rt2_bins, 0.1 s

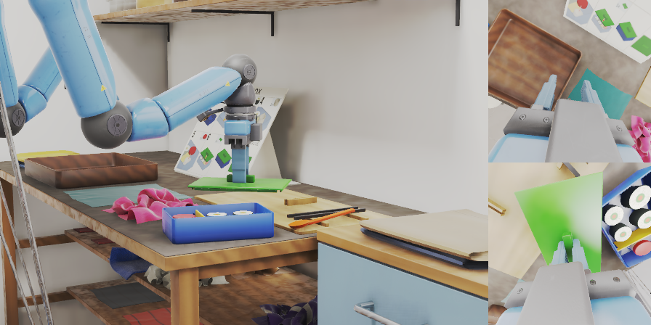R 501 -211 95, 0 0 -100, -72 -70 0, 15. L 480 402 215, 51 14 -85, 26 -97 0, 50. Base. Camera -428 -1612 344, 55 82 -13, 83 -56 -1

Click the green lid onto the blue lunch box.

0 118 121 126 127 129 137 255 128 128 128 128 128 128 118 128 128 128
